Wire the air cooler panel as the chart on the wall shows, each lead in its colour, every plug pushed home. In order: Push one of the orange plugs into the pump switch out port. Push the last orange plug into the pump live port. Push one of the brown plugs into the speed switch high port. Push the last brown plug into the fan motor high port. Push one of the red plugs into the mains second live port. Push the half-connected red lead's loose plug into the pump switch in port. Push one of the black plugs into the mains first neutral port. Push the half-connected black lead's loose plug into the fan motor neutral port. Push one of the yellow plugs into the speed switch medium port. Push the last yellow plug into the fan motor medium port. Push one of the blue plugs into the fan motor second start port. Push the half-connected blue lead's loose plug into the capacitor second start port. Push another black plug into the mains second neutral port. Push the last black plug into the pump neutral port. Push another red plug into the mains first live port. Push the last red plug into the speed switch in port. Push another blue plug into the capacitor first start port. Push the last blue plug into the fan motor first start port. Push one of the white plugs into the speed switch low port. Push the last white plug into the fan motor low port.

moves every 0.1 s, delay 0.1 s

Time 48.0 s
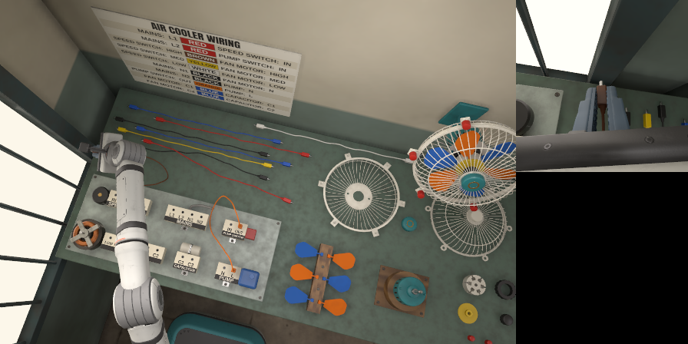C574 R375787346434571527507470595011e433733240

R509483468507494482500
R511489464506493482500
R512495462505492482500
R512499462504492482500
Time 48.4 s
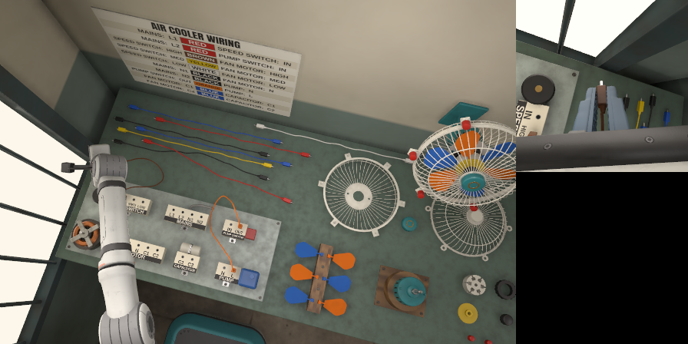C574 R379779334450581531490459591011e432720227

R512500462504492482500
R512500463504491482500
R512499463505490483500
R511500464505490483500
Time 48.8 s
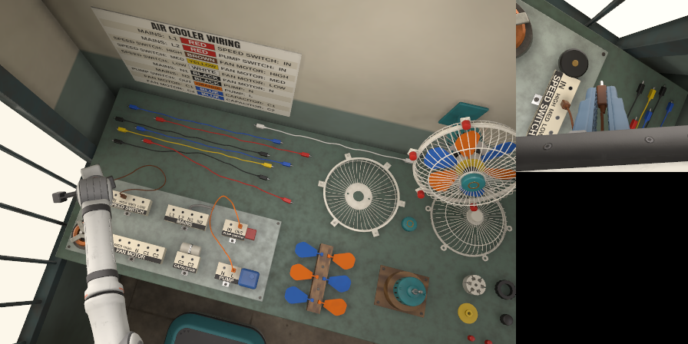C574 R384779319468589532469458585011e432711213

R511499463505489484500
R511500464505489484500
R511500465505489484500
R510500465505488484500
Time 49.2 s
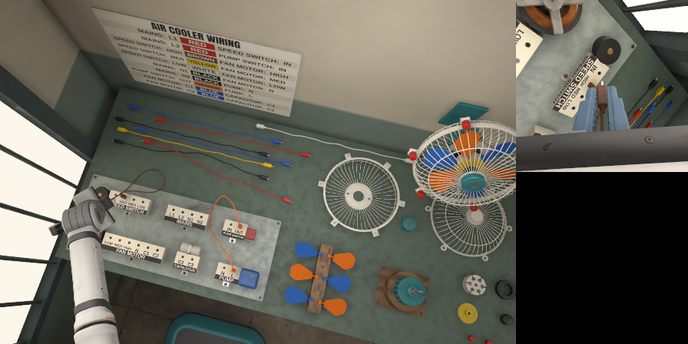C574 R389779304483592536447461575011e434704200

R510499466505487485500
R511499465505487486500
R511500466505487486500
R510500466505487486500
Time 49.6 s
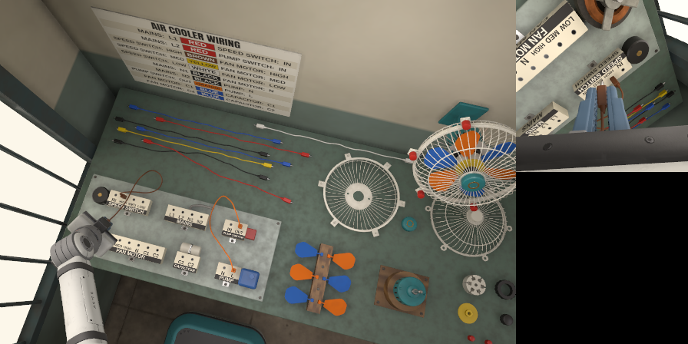C574 R394779290496591541427469561011e437699187

R510500467505486487500
R510502469505486487500
R507512478504486487500
R504522488502487486500
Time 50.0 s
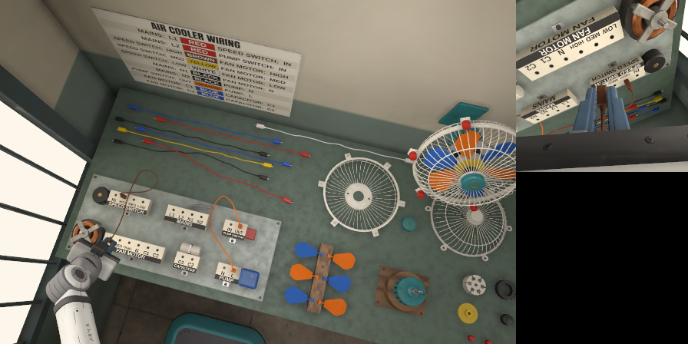C574 R398779278503588548414478546011e442697174

R501530496500488485500
R500532499499488486500
R500531501499492491500
R501527501
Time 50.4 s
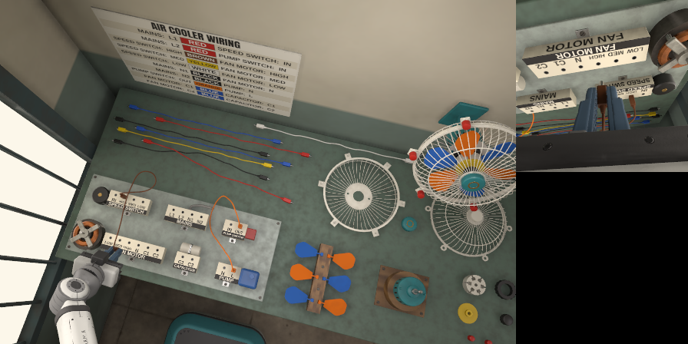C574 R399790274512585552404497526011e440697176

R500516501
R500506500
hold
hold
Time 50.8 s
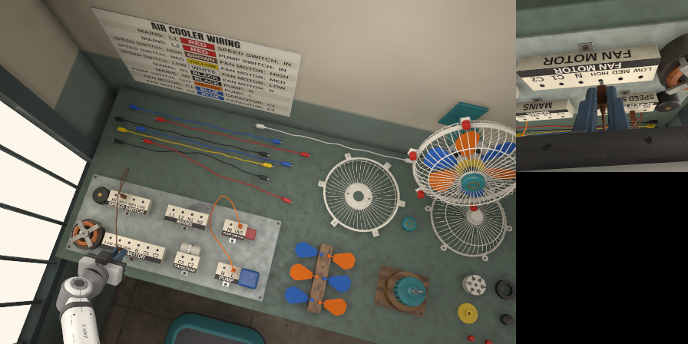C574 R399797274513585551403500523011e437698180

hold
R501506501
R502512503
R503512506
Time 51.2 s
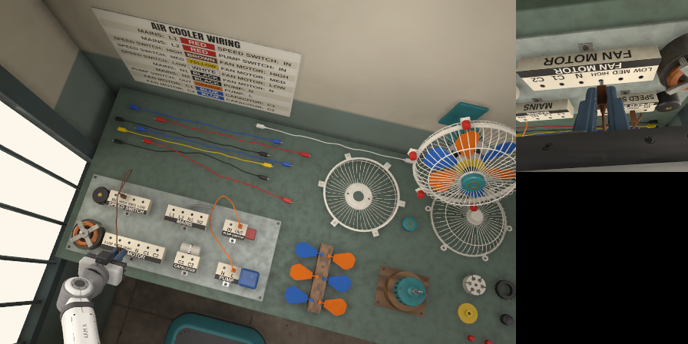C574 R400798274513585551403500524011e437698180

R503507509
R504503511
R503501512
R502501509
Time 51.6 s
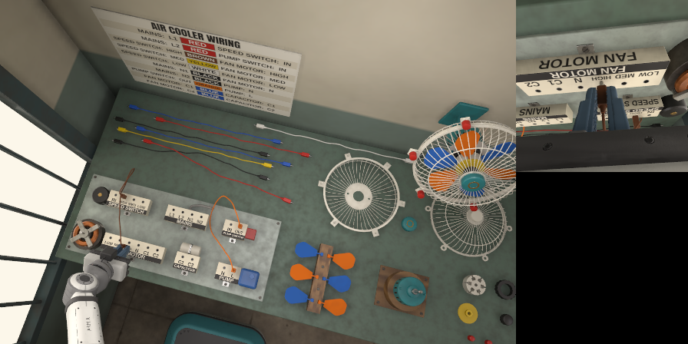C574 R401801277513585551403500524011e436699184

R501502505
R501506502
R501509501
R501512500
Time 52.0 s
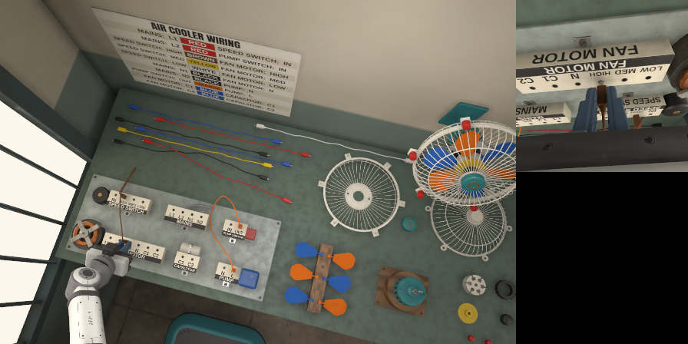C574 R401802280513585552403500524011e435699186

R500514500
R500513500
R500510500
hold
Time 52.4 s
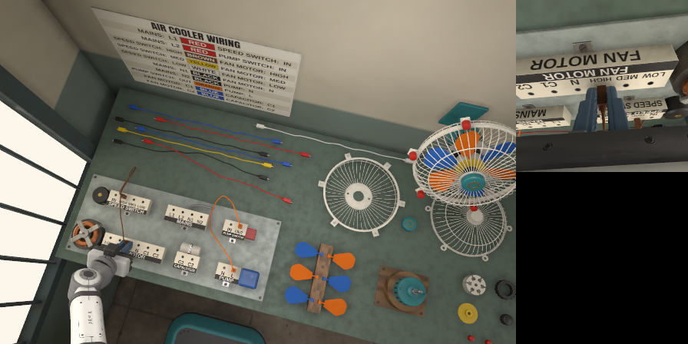C574 R401804280513584553403500523011e434700187

hold
R500505500
R500501500
R500499500
R500498500
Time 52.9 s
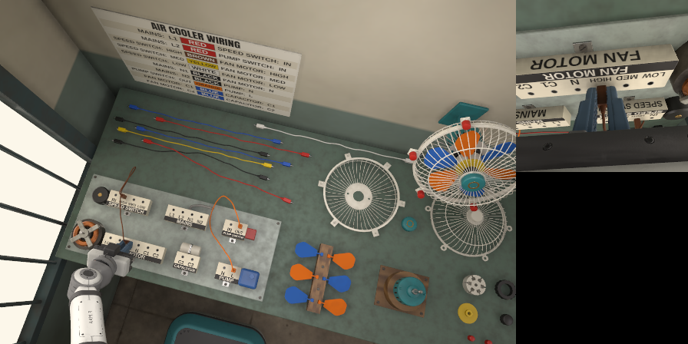C574 R401804280513584552403500524011e434700187

hold
hold
R500498499501500500510
R500498499501500500507
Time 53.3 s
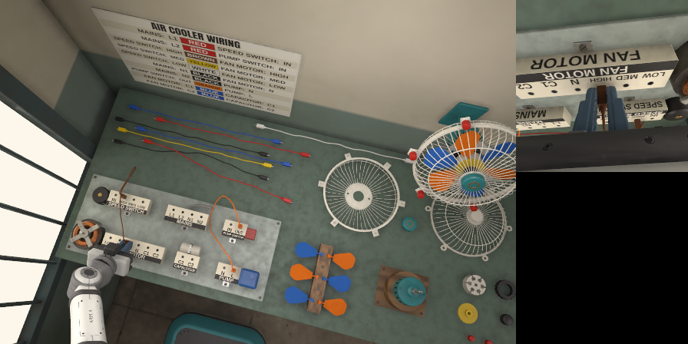C574 R401804280513585551403500524011e434700187

hold
hold
R499493496
R497479489500500500504
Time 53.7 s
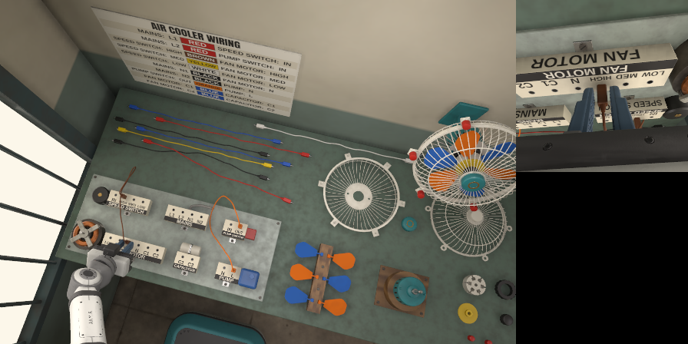C574 R401804280513585552403500524018e435700186

R496467485500502502500
R496464486499507507500
R498466492499510512500
R499468497499512515500
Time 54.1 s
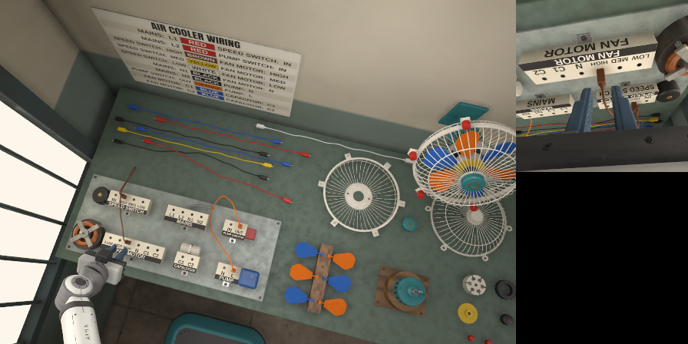C574 R400791275511586551405495529022e439697178

R501471501499513515500
R501475506499514515500
R503483514498514514500
R505491521496515513500
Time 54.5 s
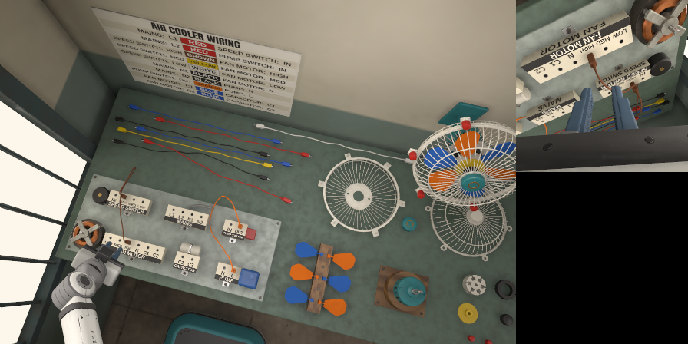C574 R400780276501588548415476546022e444696173

R506497527494515513500
R506498529494515513500
R506499528495514513500
R506499528495514513500
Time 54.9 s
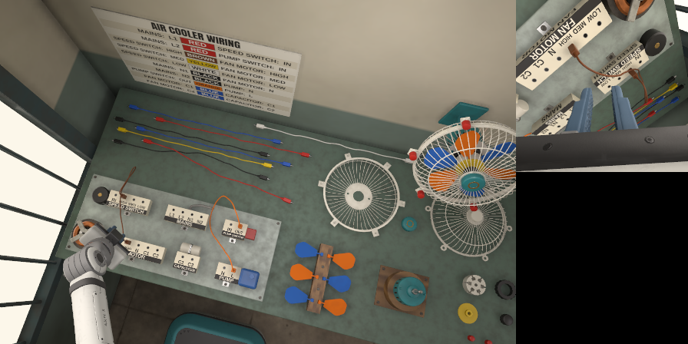C574 R402778286495591541432466565022e442697180

R506499529495514513500
R506498530495514514500
R506499529496513514500
R507499529496513515500
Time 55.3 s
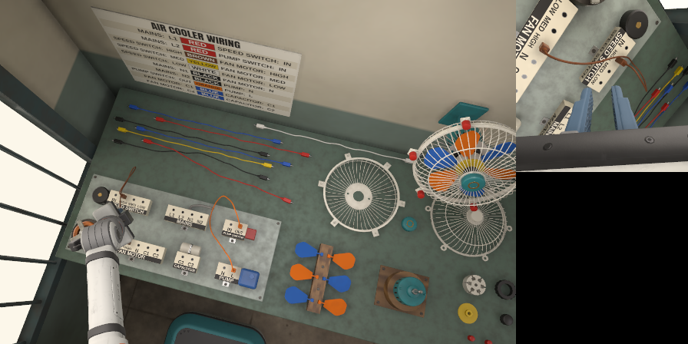C574 R404778298485592536454461580022e440700190

R506499523497510512500
R503499513
hold
hold
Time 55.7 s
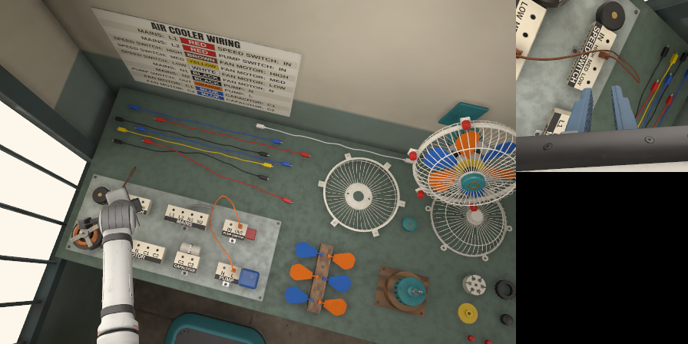C574 R406778306477591535468459585022e441702198

R500500500500500500500
B503500500
B512500500
B524500500
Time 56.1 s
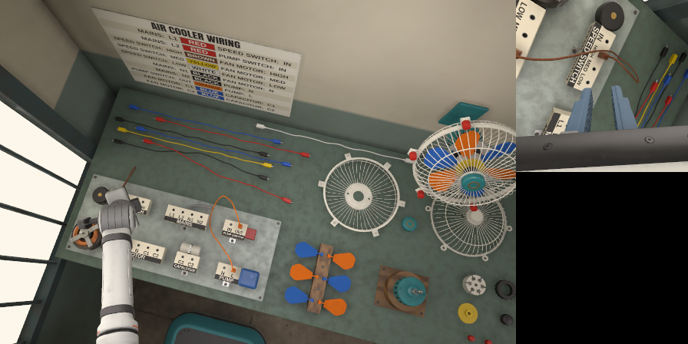C574 R406777306477591535468459585022e441702198

B534500500
B540500500
B541500500
B536500499
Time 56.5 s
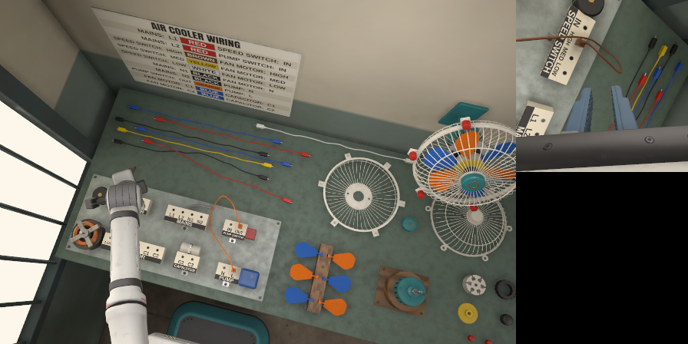C574 R409778320477591535468459585022e444702210

R500500499 B527500499
B514500499
hold
hold
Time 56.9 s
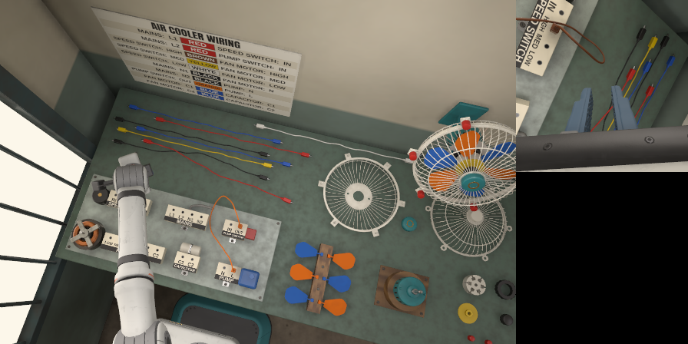C574 R411778329477591535468459585022e446702221

hold
hold
hold
R503500510498504506500 B500500500
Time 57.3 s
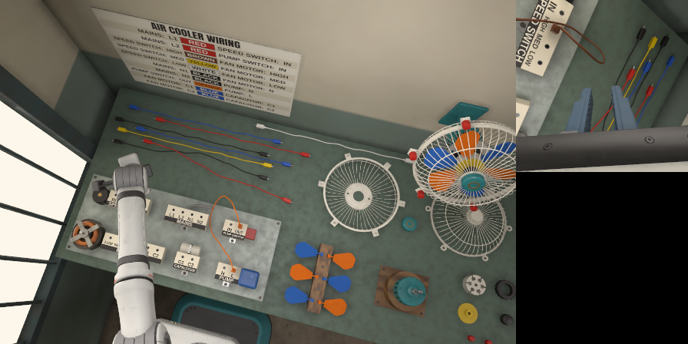C574 R411778329477591535468459585022e446702221

R505501522496508512500
R507503529495510515500
R506502528496509516500
R506501527497509516500
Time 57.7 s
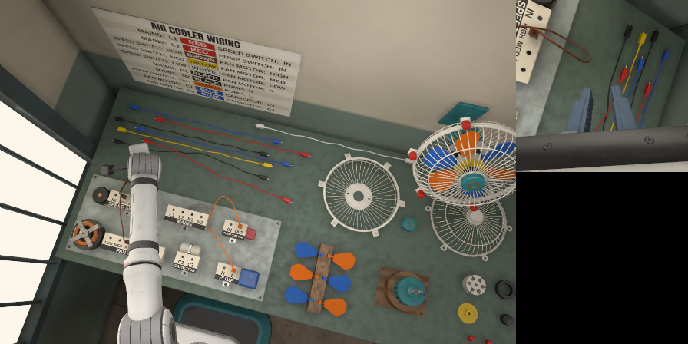C574 R413778337466588533483460590022e447705228

R507504528496508516500
R506508527495508516500
R506512525495508517500
R505516521495508517500
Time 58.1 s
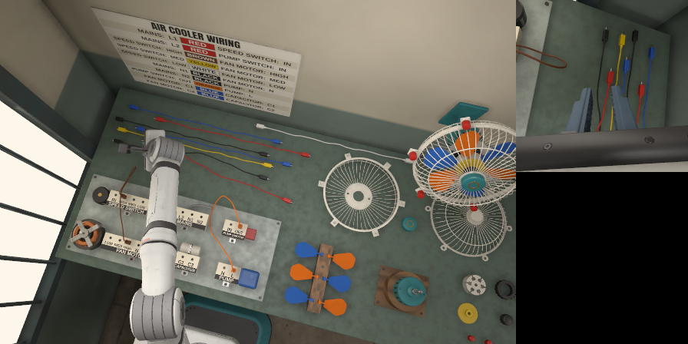C574 R415781348451581532503465594022e450710239

R505519519494507516500
R504521516493507516500
R503523514493507516500
R502524512493507516500
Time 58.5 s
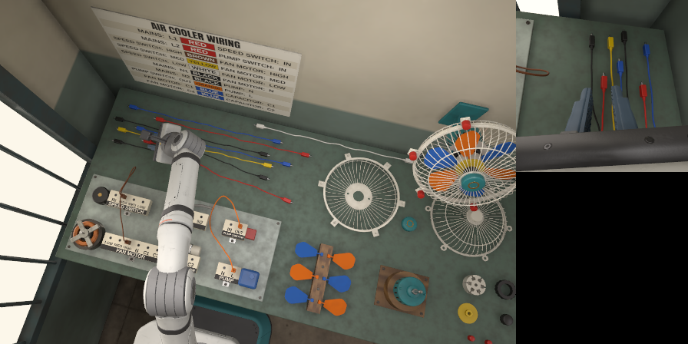C574 R417789356437571530520477595022e454717249

R500525511493506516500
R498526509493506516500
R497525507493506515500
R495524504495505511500
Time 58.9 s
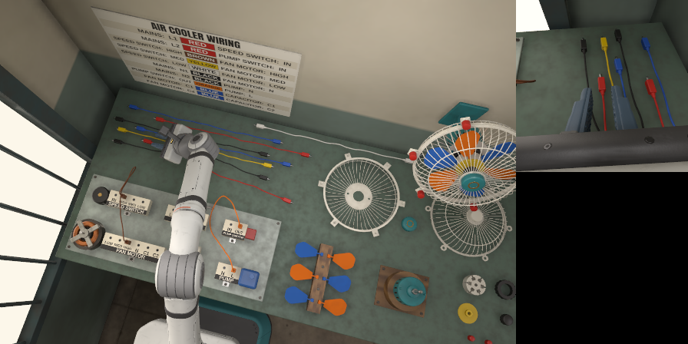C574 R416799360425559530532493595022e457725257

R495522503497503507500
R496514502498502504500
hold
R500500500500500500500
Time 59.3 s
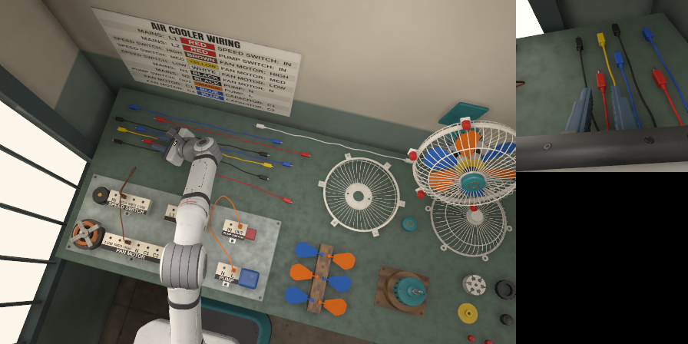C574 R415806362421553530536501593022e458730262

hold
R499500500500499500497
R490503502500497500500
R481506504500494500500
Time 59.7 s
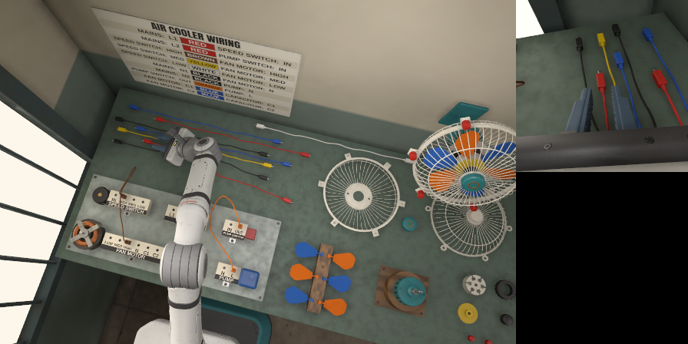C574 R415806362421553530536500593022e458730263

R478508506500493500500
R482509505500494500500
R487509504
R491509502
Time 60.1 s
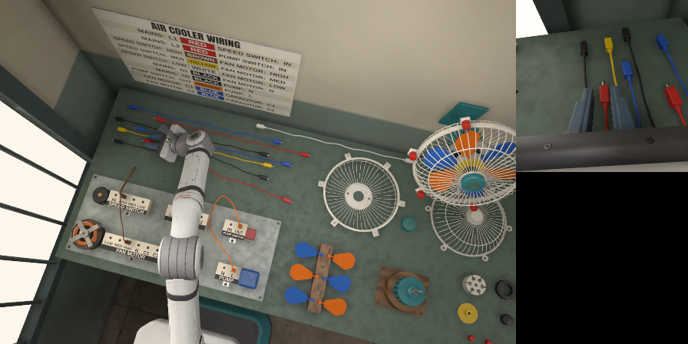C574 R407810364418553523527500596019e455736267

R496509501
R499508500
hold
hold
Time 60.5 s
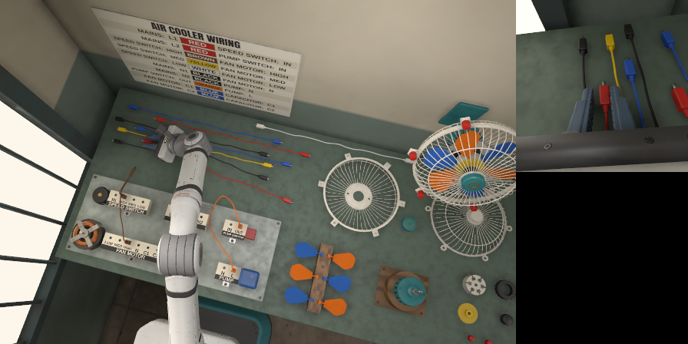C574 R405813364418553523527500596019e454738269

R500502500500500500481
hold
hold
hold
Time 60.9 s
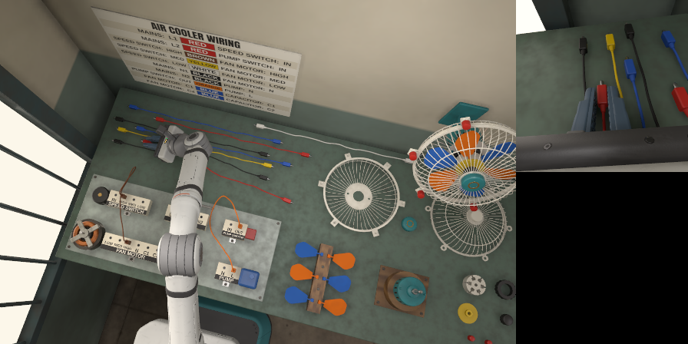C574 R405813364418553523527500596012e454738269

hold
hold
R500487501501499498500
R500472501503498496500
R500464499507496492500
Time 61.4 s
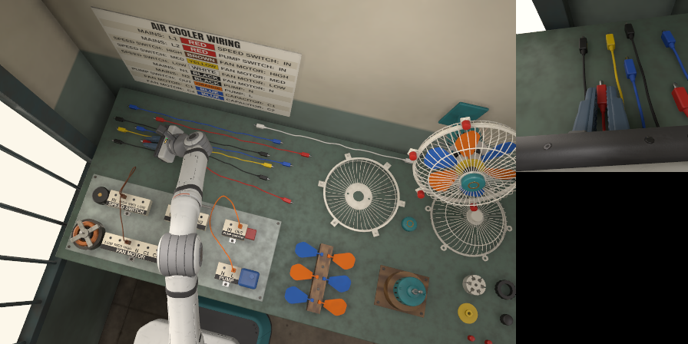C574 R405813364418553523527500596011e454738269

R501468497510495488500
R502471495511494486500
R503471492512493485500
R505472489511493484500
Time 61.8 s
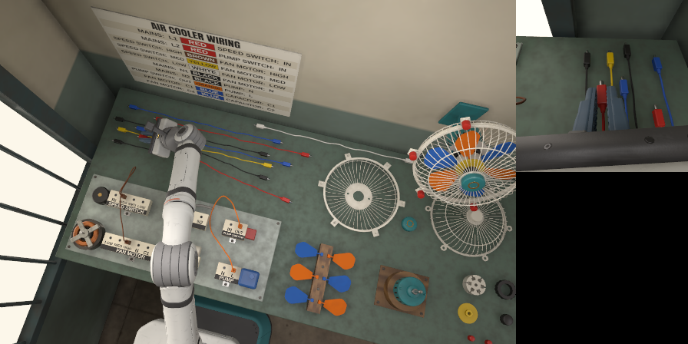C574 R405799363425562525519484597011e452730262

R507473487511494484500
R507473485511494484500
R507474484511493484500
R509477481510493483500
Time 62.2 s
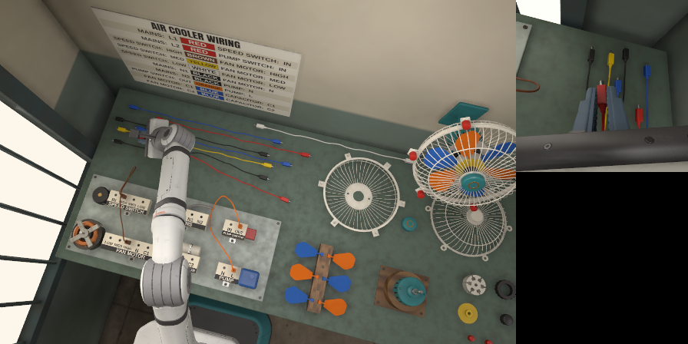C574 R408788358437572529505466594011e450720252

R512481477509493483500
R513486472508493482500
R513492470506493482500
R514497470505492482500
